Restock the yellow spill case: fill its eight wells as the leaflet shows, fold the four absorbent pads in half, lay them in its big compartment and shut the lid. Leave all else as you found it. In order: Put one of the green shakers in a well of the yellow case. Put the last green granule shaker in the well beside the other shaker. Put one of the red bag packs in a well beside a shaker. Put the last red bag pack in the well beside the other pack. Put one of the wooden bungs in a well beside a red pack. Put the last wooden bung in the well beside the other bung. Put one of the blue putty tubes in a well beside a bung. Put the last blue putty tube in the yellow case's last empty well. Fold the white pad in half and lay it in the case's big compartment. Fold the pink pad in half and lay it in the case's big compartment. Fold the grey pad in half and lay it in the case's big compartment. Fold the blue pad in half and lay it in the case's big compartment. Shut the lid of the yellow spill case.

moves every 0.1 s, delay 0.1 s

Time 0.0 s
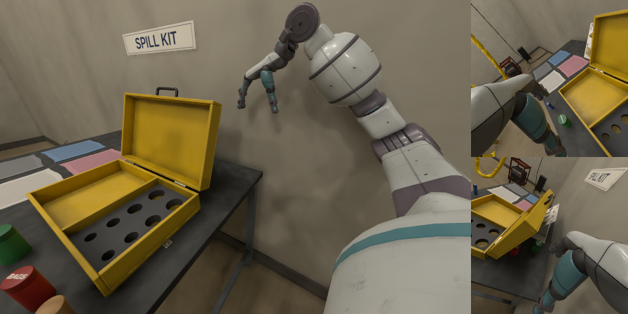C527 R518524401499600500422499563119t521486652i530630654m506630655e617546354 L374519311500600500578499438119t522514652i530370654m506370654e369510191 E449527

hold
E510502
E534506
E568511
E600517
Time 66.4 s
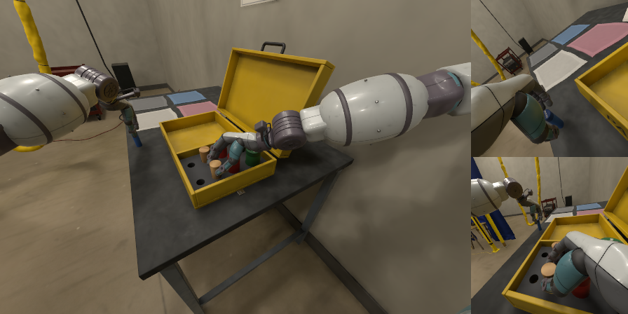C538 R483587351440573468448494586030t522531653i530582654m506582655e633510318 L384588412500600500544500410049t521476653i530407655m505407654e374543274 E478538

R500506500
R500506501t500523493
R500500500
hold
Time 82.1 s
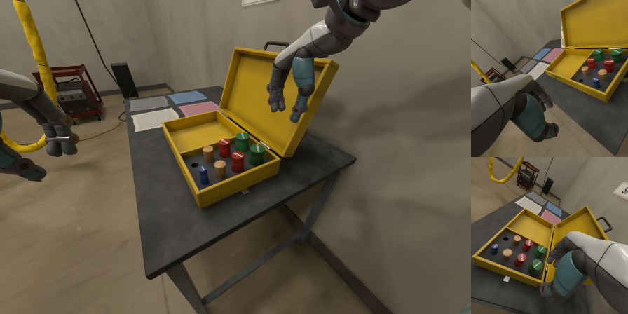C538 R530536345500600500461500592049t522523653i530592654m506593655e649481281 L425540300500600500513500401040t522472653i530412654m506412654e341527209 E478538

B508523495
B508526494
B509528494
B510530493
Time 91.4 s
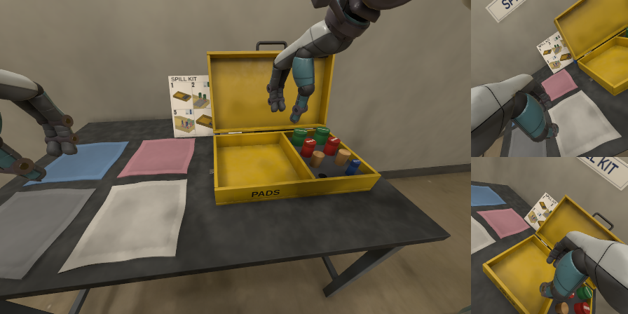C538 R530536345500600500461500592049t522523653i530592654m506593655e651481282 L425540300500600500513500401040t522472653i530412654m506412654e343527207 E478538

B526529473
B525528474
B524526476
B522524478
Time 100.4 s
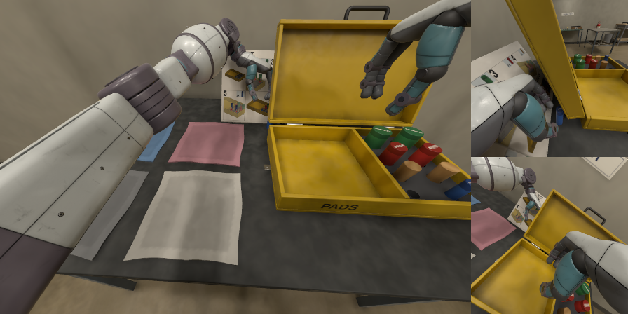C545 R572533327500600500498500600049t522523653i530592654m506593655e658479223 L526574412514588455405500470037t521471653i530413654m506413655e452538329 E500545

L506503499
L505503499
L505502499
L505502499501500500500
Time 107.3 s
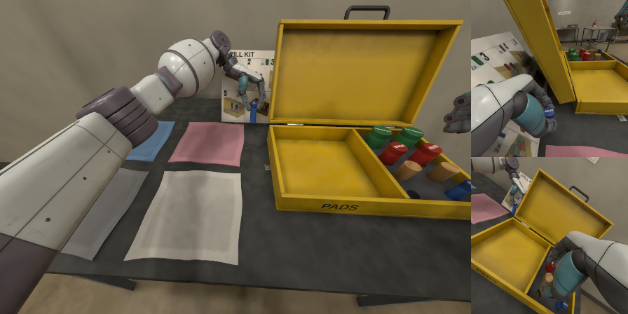C545 R609542307499600501497499600049t522523653i530592654m506593655e669566223 L517581406512588455404500473017t522462653i530423655m505425654e436549328 E500545

R530506483e498515474 L481476485
R529506483499499499500e497513473 L484476481
R529506483e496511473 L491480474499501500500
R530506484e497508469 L501483465499503500500
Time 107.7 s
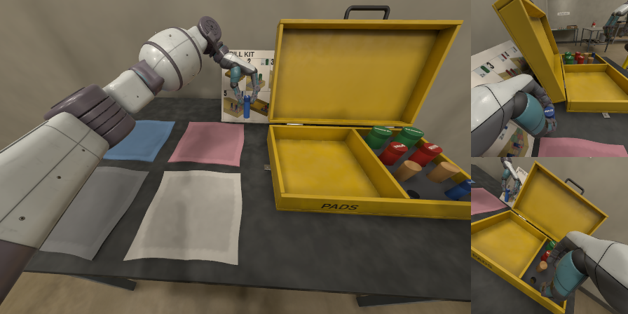C545 R621545300499600500496499600049t522523653i530592654m506593655e667574213 L509571399512588455404500473017t522462653i530423655m505425654e423547326 E500545

R530506484e497506469 L508486458499504499500
R530507483e496505469 L511486456499504499500
R529507483e495503468 L510487456499504500500
R529507484e495500467 L510487455499504500500
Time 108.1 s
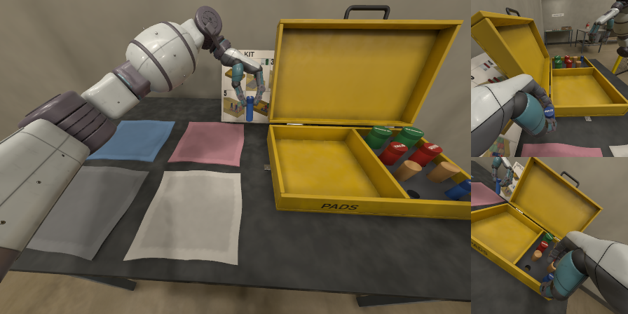C545 R633548293499600500496500600049t522523653i530592654m506593655e665578200 L512565382510588455402500478017t522462653i530423655m505425654e412550323 E500545

R529506484500499499500e495499467 L513488456499503500500
R529507483e494501471 L517490459499503500500
R529506484e494500473 L524492465499503499500e502500501
R529507485e493502478 L534496472498503499500e512499504
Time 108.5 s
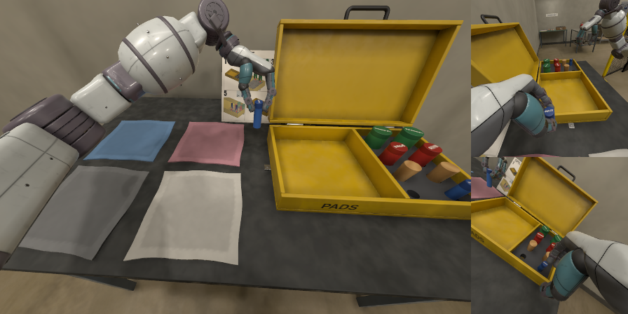C545 R646550286500600500495500600049t522523653i530592654m506593655e663579187 L518560364508589454402499482017t522462653i530423655m505425654e406550321 E500545

R524506487 L541499477
R518505490 L544501479499502500500
R510503495 L543501480
R504500498 L542500480500502500500e527498507
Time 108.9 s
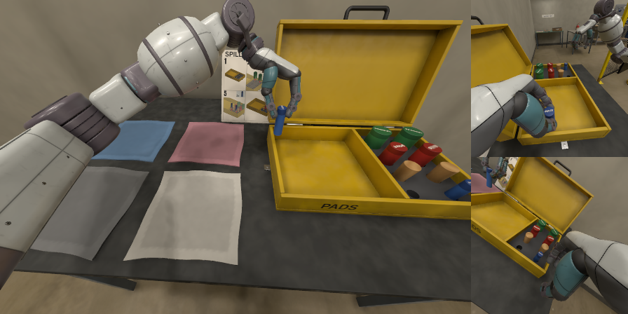C545 R655553281500600500495500600049t522523653i530592654m506593655e660581180 L535560355506588453401499485017t522462653i530423655m505425654e413551323 E500545

L542500480e527497507
L543500479500501499500e527497506
L543501479500501499500
L543500479500502500500
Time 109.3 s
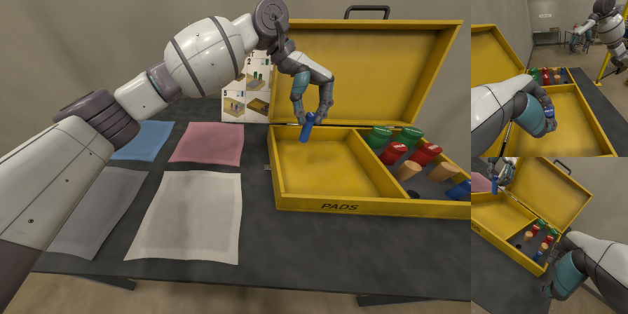C545 R655553281500600500495500600049t522523653i530592654m506593655e660582180 L553560346506588453401500488017t522462653i530423655m505425654e425550326 E500545

L543501479
L543500480500501499500
L543500480501501499500e532496502
L542500479501502499500e533494502
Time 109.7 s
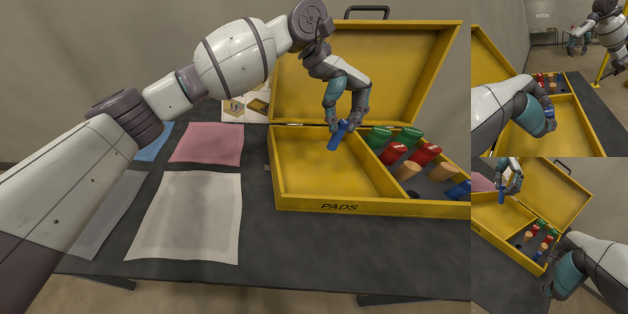C545 R655553281500600500495500600049t522523653i530592654m506593655e660581180 L571560338504588452401499490017t522462653i530423655m505425654e439549328 E500545

L543499479e535494501
L543501479500501500500e536496499
R500500500 L543500479500501500500e535485499
L542500479500502499500e529471499
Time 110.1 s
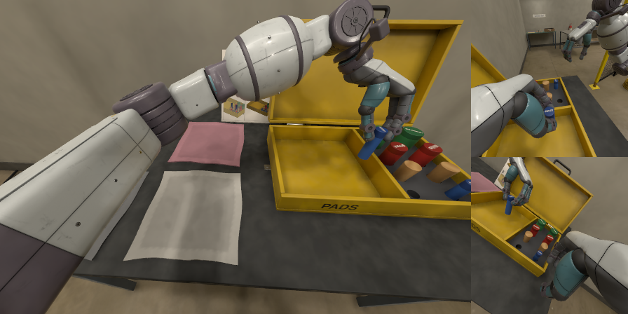C545 R655553281500600500495500600049t522523653i530592654m506593655e660581180 L589560329503588452400499492017t522462653i530423655m505425654e454547329 E500545

L542500479e527460498
L543500479500501499500e528455495
L543500479500501500500e532454492
L543500480e536465490
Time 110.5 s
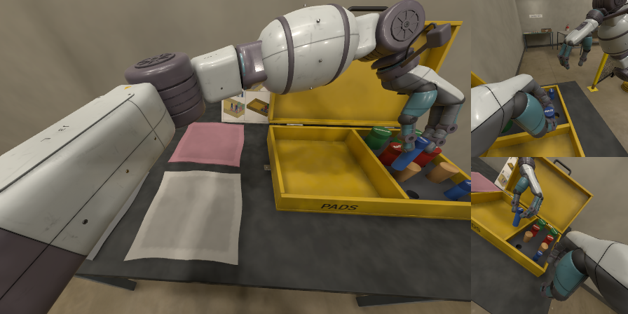C545 R655553281500600500495500600049t522523653i530592654m506593655e660582180 L607560320502588452400499495017t522462653i530423655m505425654e468532328 E500545

L538503482501501499500t500484495m501506497e533483490
L530507486
L519512491
L509519497
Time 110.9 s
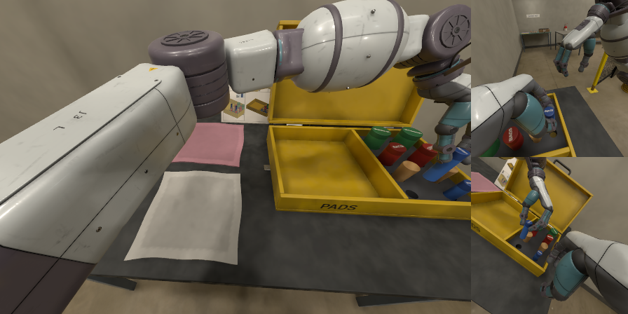C545 R655554281500600500495500600049t522523653i530592654m506593655e660582180 L621563314501588453400499497017t521461653i530423655m506424654e482524324 E500545

L502522500500500500500
L499524500
L499521500e499511502
L500515500e498506501
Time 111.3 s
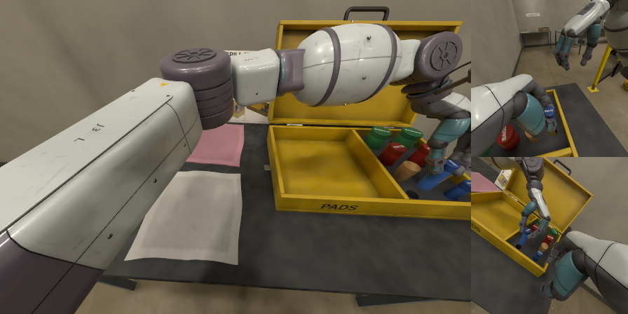C545 R655553281500600500495500600049t522523653i530592654m506593655e660582180 L622572313501588452400499497017t521461653i530423655m506424654e484529324 E500545

L500509500e498503500
Le499500500
hold
L500500501
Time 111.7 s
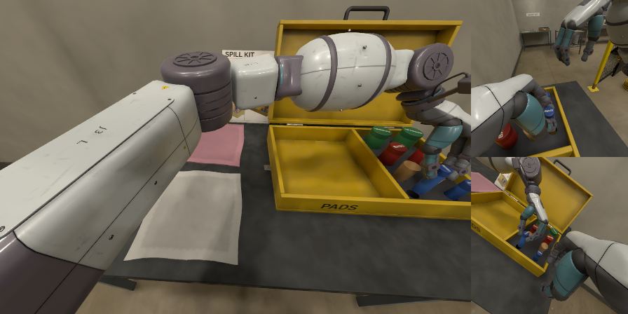C545 R655553281500600500495500600049t522523653i530592654m506593655e660581180 L622575313501588452400500497017t521461653i530423655m506424654e484531324 E500545

hold
hold
E497500
E481499
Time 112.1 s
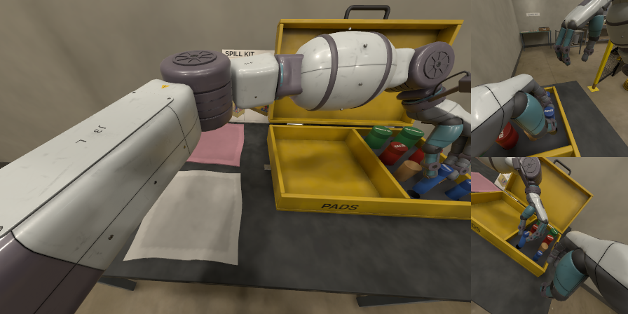C545 R655553281500600500495500600049t522523653i530592654m506593655e660581180 L622574313501588452400499497017t521461653i530423655m506424654e484530324 E500545

Lt502485496i499512496m500507497 E452497
E417494
E388492
E374491
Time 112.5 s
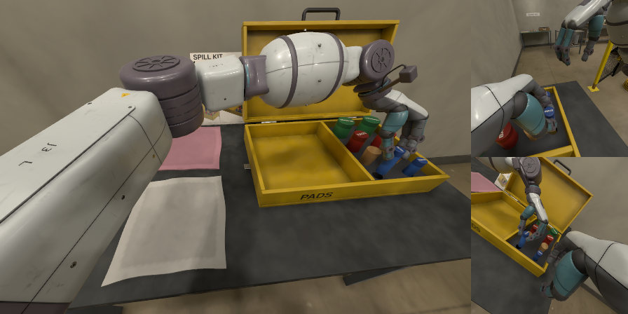C544 R641553312500600500474500597049t522523653i530592654m506593655e667582214 L602575337511588454403499476017t522462653i530423654m505425654e464531318 E488544

E377492
E397493
E432496
hold
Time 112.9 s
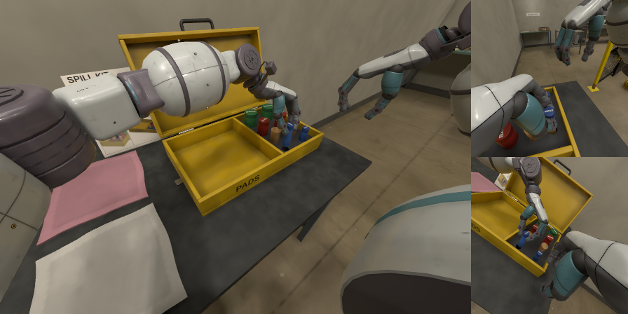C542 R585554368500600500432500573049t522523653i530592654m506593655e654582295 L539575372532588465426499433017t522462653i529423654m505425654e427531290 E460542

hold
hold
hold
hold
hold
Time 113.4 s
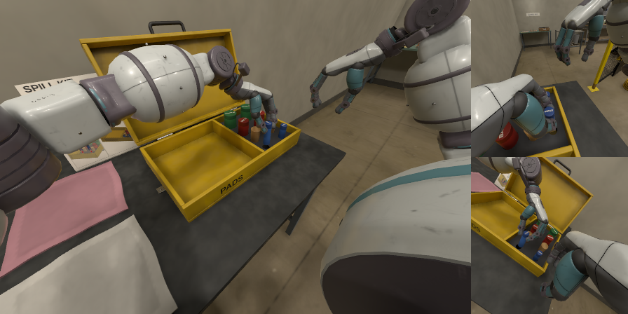C542 R573554375500600500426500567049t522523653i530592654m506593655e648583307 L528575374534588467432499427017t522462653i529423654m505425654e422531284 E455542

hold
L501501499500500501500
L501503497501500502500
L502504496501500502500
L501504496500500502500
L501504498
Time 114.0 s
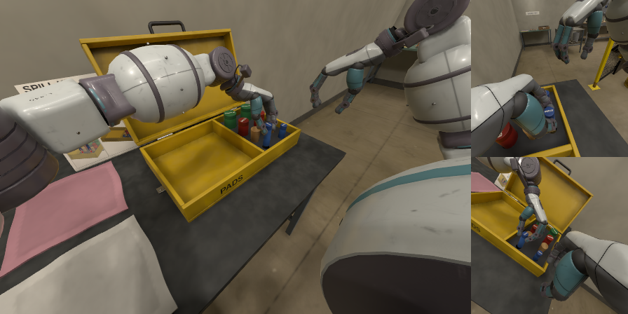C542 R573554375500600500426500567049t522523653i530592654m506593655e648583307 L528577373532589468432499427017t522462653i529423654m505425654e422531284 E455542

L501505499500500501500
L500506500
L500506500
L499505500
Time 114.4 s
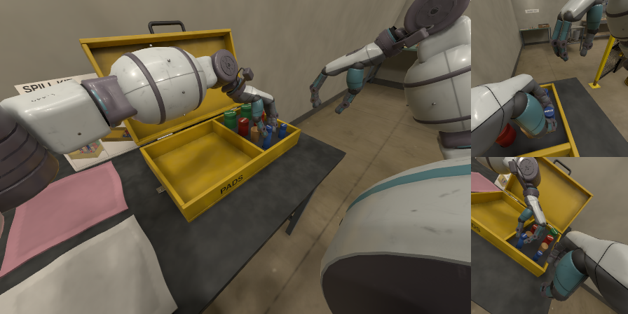C542 R573554375500600500426500567049t522523653i530592654m506593655e648583307 L528579373531589468432497427017t522462653i529423654m505425654e422531284 E455542

L500505500
L500506500
L500506500
L500506500
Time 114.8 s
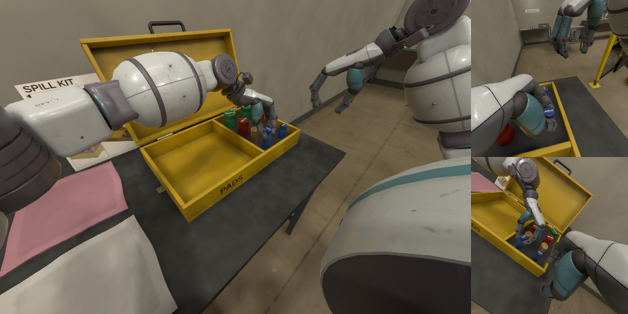C542 R573554375500600500426500567049t522523653i530592654m506593655e648583307 L528581373531589468432497427017t522462653i529423654m505425654e422532284 E455542

L500506500
L500506500
L500505500e500501500
L500505500e500499500
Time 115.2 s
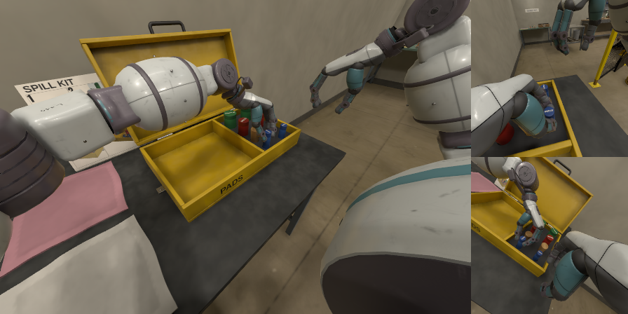C542 R573554375500600500426500567049t522523653i530592654m506593655e648583307 L528584373531589468432497427017t522462653i529423654m505425654e422534284 E455542

L500505500
L500506500
L500506500
L500505500
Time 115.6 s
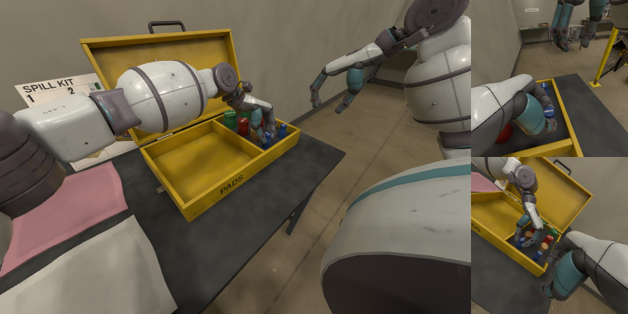C542 R573554375500600500426500567049t522523653i530592654m506593655e648583307 L528586373531589468432497427017t522462653i529423654m505425654e422535284 E455542

L499506500t500484496
L500500500
hold
hold
